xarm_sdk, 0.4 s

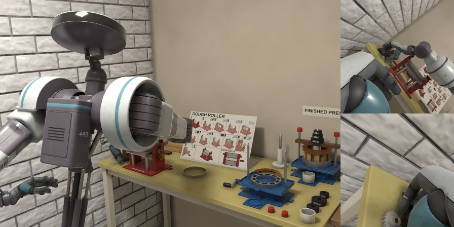R 668 405 19, 18 -8 -98, 57 82 4, 14, tips 24 34 133, 26 82 135, 9 55 93. L 135 369 82, 46 -89 -4, -89 -46 -3, 60, tips 21 -18 153, 30 -98 155, 6 -98 154. Base. Camera -799 -786 675, 85 48 -20, 48 -88 -5
right.set_servo_cartesian([668.2, 404.6, 19.2, 177.4, 11.1, 144.4])
right.set_gripper_position(102)
right.move_thumb(23.9, 33.9, 133.1)
right.move_index(25.7, 82.5, 134.9)
right.move_middle(8.7, 54.5, 92.8)
left.set_servo_cartesian([135.4, 369.5, 82.2, -142.4, -86.8, -100.3])
left.set_gripper_position(427)
left.move_thumb(21.5, -17.9, 153.4)
left.move_index(29.7, -98.3, 154.8)
left.move_middle(5.9, -98.0, 154.5)
base.move(0.0, 0.0, 0.0)

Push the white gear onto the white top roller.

right.set_servo_cartesian([668.3, 404.6, 12.9, 177.4, 11.2, 144.4])
right.set_gripper_position(103)
right.move_index(25.3, 82.4, 134.8)
right.move_middle(8.7, 54.5, 92.9)
left.set_servo_cartesian([135.3, 369.5, 82.0, -142.2, -86.8, -100.5])
left.move_thumb(21.5, -18.2, 153.4)
left.move_index(29.7, -98.5, 154.8)
left.move_middle(5.9, -97.9, 154.5)
base.move(-0.1, 0.0, 0.0)
